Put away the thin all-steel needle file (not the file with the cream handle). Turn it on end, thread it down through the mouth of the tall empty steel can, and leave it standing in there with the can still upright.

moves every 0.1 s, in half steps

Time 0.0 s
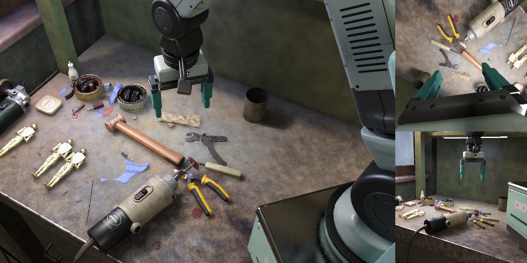C550 R495646391500600500404500472094e535528353

R500500500500500500491
R489506496500492500500
R472514492500478500482
R457520487500460500500
R447524484500446500473
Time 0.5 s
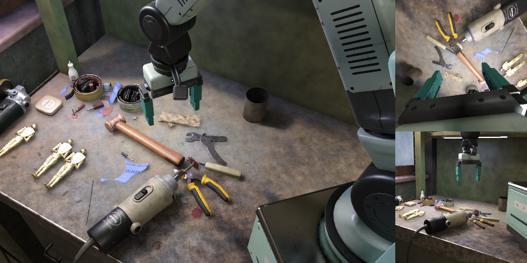C550 R489649389500600500411500454094e533530354

R442526481500436500500
R441528480500432500463
R443524483500432500500
R446522483500430500481
R449522483500430500500
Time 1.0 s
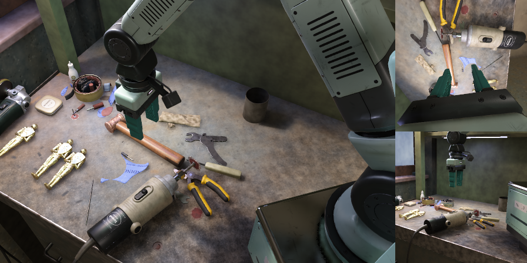C550 R474656385501600500456501410049e525538359

R451522486498430501491
R451522486498430501500
R454522486501430502491
R456524485501432502500
R454526486500430500500
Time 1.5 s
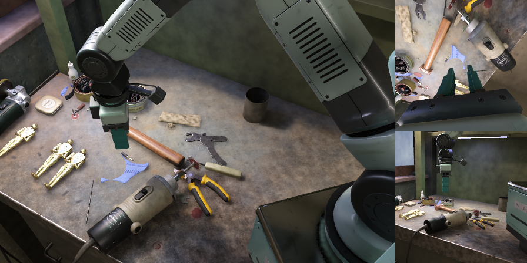C550 R461662381500600500518500402030e519546364

R454528486500430500500
R457528487500430500500
R457530487500430500500
R458536488500430500500
R458540488500430500500
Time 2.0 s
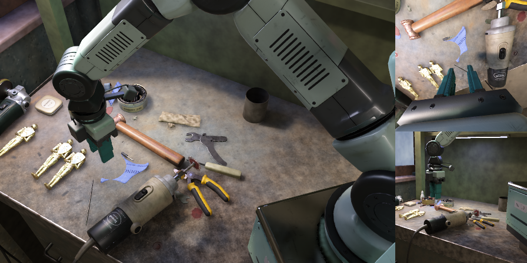C550 R450671378501600500574500433030e512558369

R461544488500430500500
R464550489498430501500
R470558489498432501500
R475562492501436502500
R481566493501440502500
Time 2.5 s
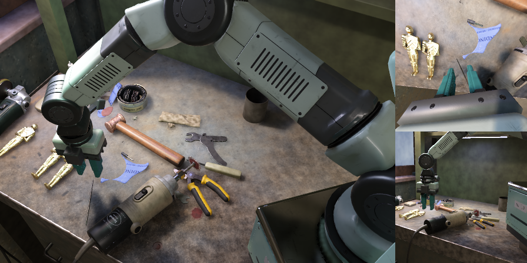C550 R442685375500600500599500488030e506574372

R487558498500458500500
R493552498500478500500
R496534498
R500516500
hold
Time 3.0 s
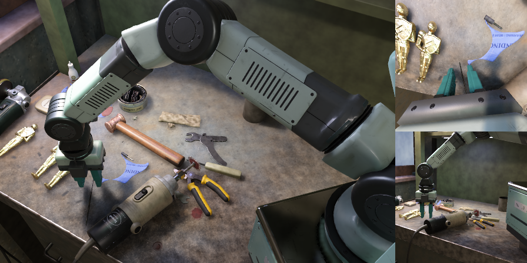C550 R440695375500600500600500503030e503584373

R500500500500500500500
hold
R500500500500500500492
R499506498
R499516496500502500484
R499522496
R499520498
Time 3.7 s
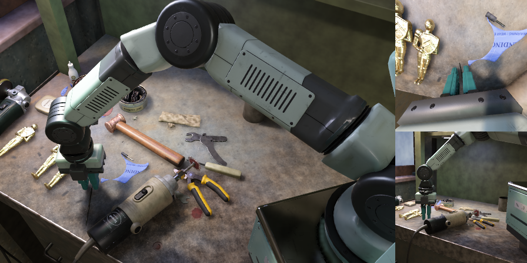C550 R440697374500600500600500502014e502586372

R500514500
R500508500
hold
R500504500500500500486
hold
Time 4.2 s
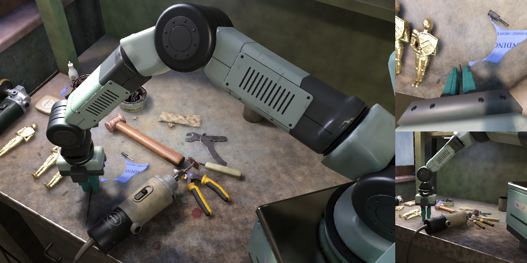C550 R440699374500600500600500502014e502587372

hold
hold
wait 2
R503480500
R506454500
R511426507504502499500
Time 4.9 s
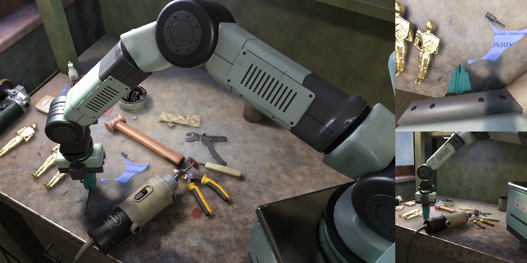C550 R440696374500600500600500502002e503583372

R523412515510504497500
R543408529516510494500
R561416540521514490500
R573422549527514488500
R581428555531516487500
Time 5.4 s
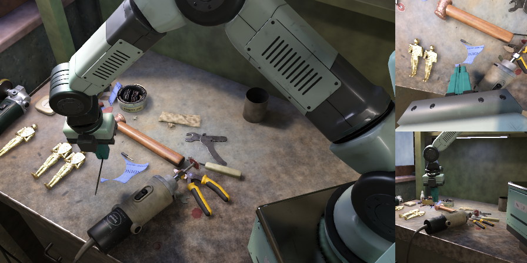C550 R452672382507598516600495493002e510560368

R583440555531518487500
R588446557532518486500e524446472
R588454557532518486500
R588460557532518486500
R585464554532518486500
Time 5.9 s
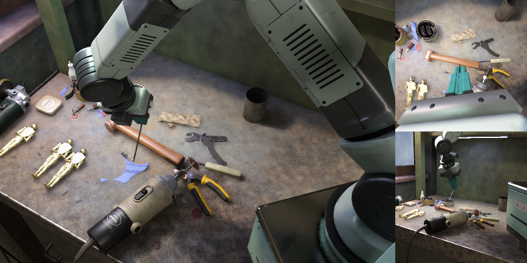C550 R475659397522589540596487474002e516546360

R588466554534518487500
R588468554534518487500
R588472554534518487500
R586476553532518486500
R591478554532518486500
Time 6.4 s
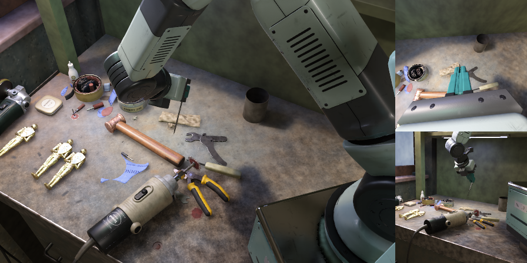C550 R499651411541570559588487455002e516542356

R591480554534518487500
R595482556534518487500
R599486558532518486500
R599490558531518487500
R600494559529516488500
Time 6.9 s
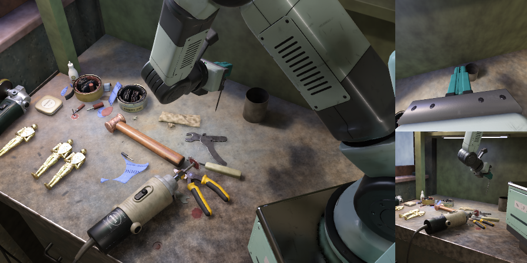C550 R524646426558545568578493438000e514547359

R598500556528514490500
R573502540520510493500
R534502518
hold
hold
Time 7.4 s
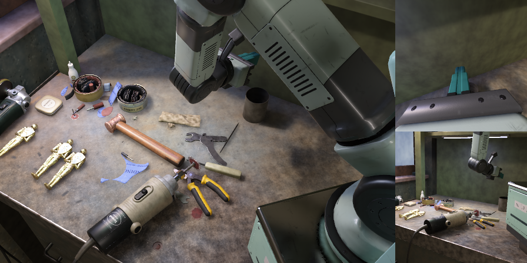C550 R539647434565532569573498432000e513553364

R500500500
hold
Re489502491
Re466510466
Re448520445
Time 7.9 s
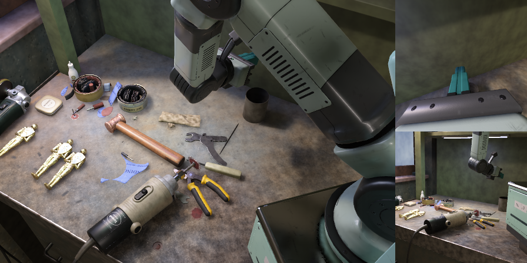C550 R539647434565532569573498432000e510553361

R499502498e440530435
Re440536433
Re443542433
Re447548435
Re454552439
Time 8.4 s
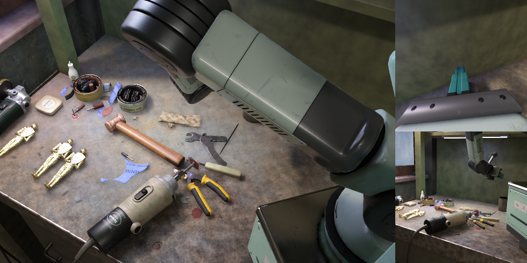C550 R539647434565532569573498432000e495563344

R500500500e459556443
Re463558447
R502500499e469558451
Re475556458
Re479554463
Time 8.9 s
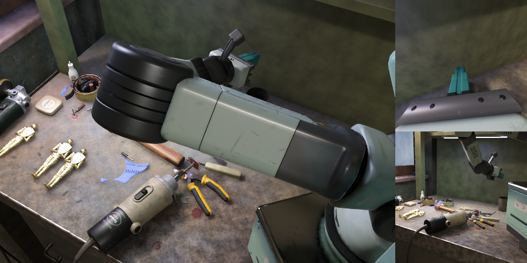C550 R539647434565532569573498432000e485578331

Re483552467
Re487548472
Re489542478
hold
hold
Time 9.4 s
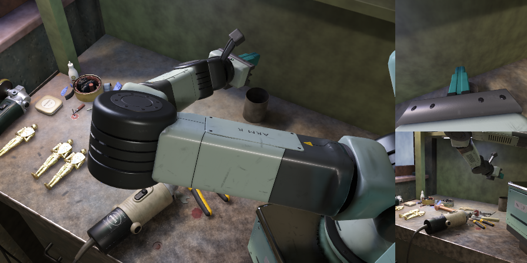C550 R539646434565532569573498432000e482589324

R500500500
hold
hold
R494520490492498506510
R488540479482496513520
R484556475471492519500
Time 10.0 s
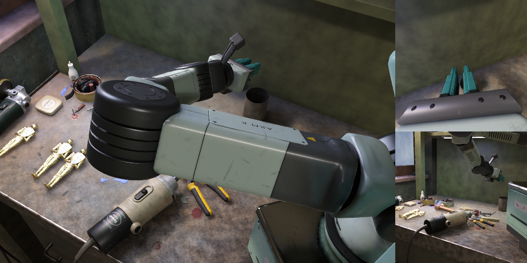C550 R538652431561541567575497434020e483585325

R482566473464490525514
R482572473459488529500
R481572474456488532500
R483572477456488532500
R484570482456488532500
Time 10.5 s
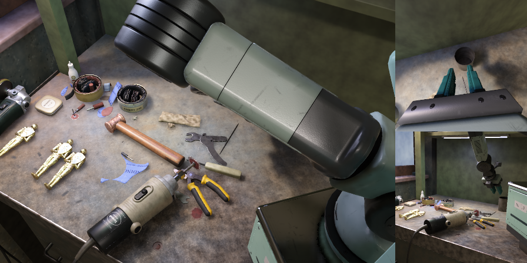C550 R533671425539577551583495444030e494564343

R488570486458488531500
R489570491458488531500
R493570495462488530500
R496566501468490524500
R501558504479494515500
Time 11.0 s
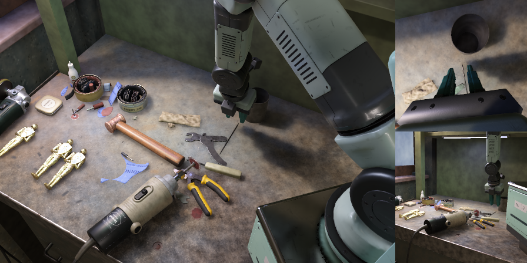C550 R531689424514596525588500453030e522556376

R504546507
R501528504
hold
hold
hold
R504512499500502500492
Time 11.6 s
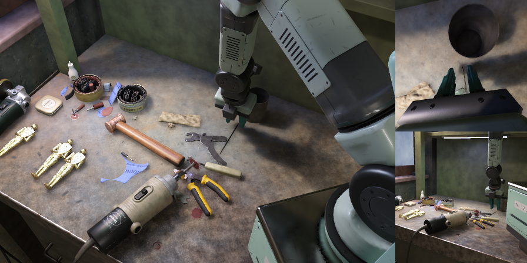C550 R531694424512597523588500453030e525560382

R507522499500502500484
R504522499
R502516499
R502512499
R500506500
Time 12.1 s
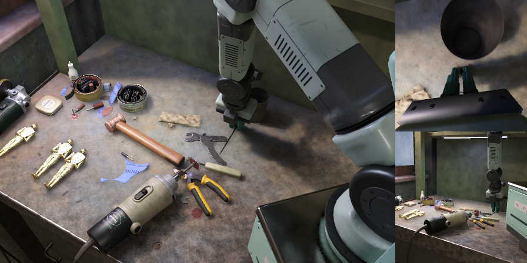C550 R532698424512597523588500453014e523564383

R500506500500500500486
hold
hold
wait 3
R503484497
R502460496500502497500
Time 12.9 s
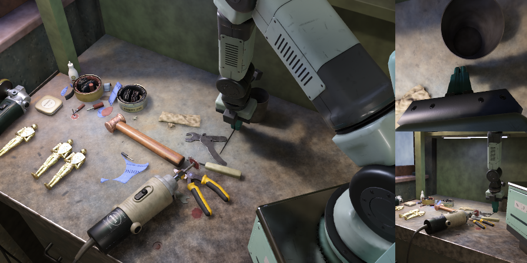C550 R532698424512597523588500453003e523563383

R500434497508508488500
R502422496517514477500
R505420493525520468500e404482387
R507422496530524464500e400504383
R510426499531524463500e412522393
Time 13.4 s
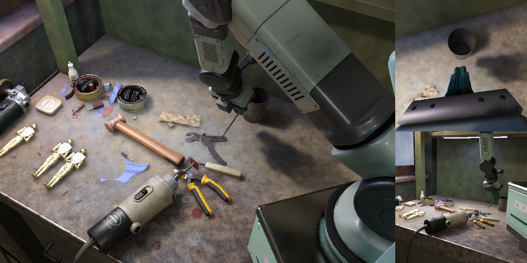C550 R533678423535587534580491441003e508556362

R511430504530524461500e427532407
R514432504530526461500e438542424
R515434506531526463500e447548437
R518436509530524464500e458552454
R519436510530524461500
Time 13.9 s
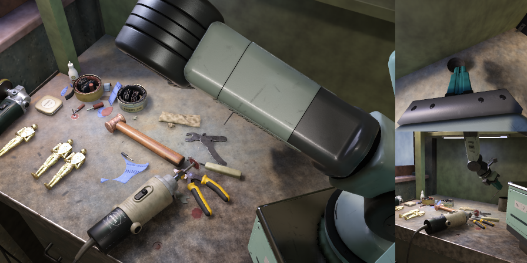C550 R537660424569559543560486421003e493566343

R521436516530524461500
R525438521530524461500
R533444527529524463500
R538456533528524465500
R542474538527522467500
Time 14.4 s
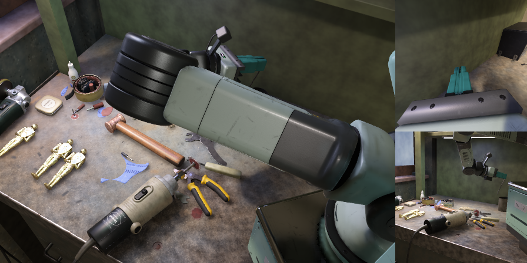C550 R544645430591521535537493408003e487584344

R541494536522518471500
R534510531516514479500
R525520523511508485500
R515516511
R505506503502500499500
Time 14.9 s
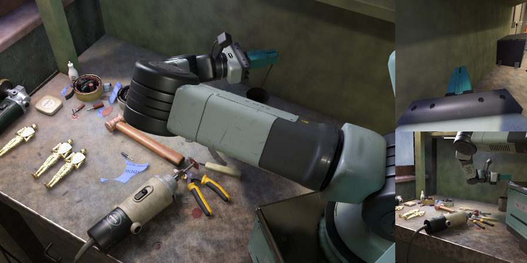C550 R552647437597500526526500403003e489601354

hold
hold
R498520501
R497542503
R498562504e508552512
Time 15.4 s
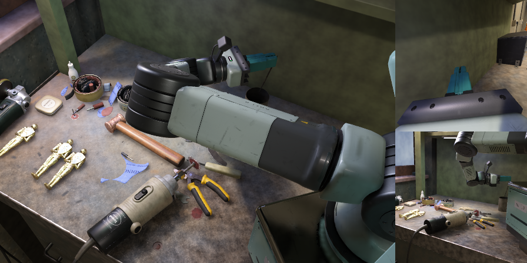C550 R552651437596500526526500404003e489604355

R498570501e508558512
R502568499
R502560499
R500548500
R500536500
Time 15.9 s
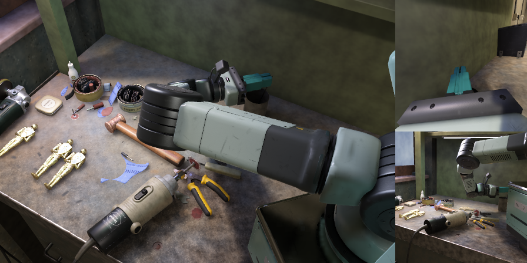C550 R552667437596500526526500404003e492616358

R500522500
R500512500
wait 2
R500500500
hold
R500500500500500500516
hold
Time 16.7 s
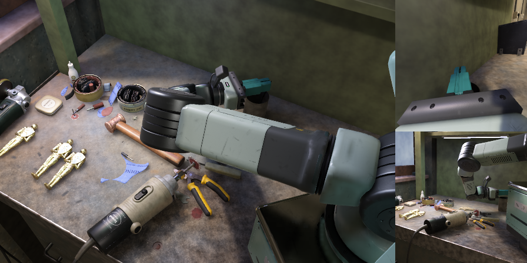C550 R552670437596500526526500404003e492619359

hold
hold
hold
hold
R497500500500500500524
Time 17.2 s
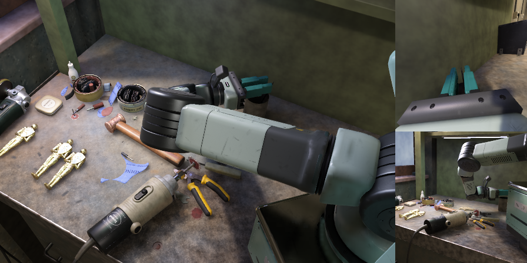C550 R552670437596500526526500404025e492619359

R481498496
R461496488500500500538
R438486482
R425474480500502500538
R428464480
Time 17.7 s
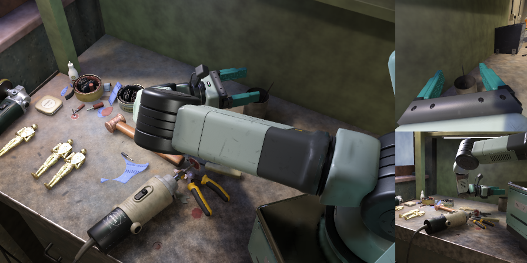C550 R540667434597500526526500403084e490616356

R446462486e488482479
R472474492e493490485
R489490496
hold
hold
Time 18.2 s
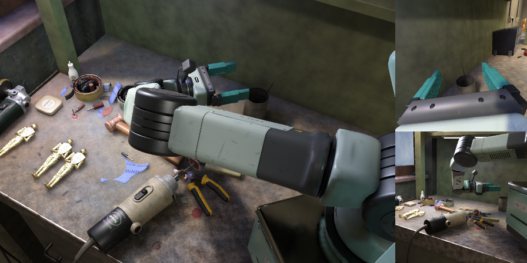C550 R532662432597500526526500403094e489613353

hold
hold
hold
hold
hold
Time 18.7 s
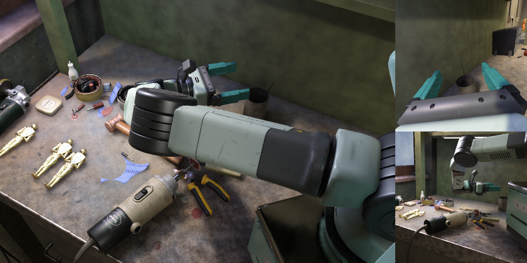C550 R532662432597500526526500403094e489613353

done
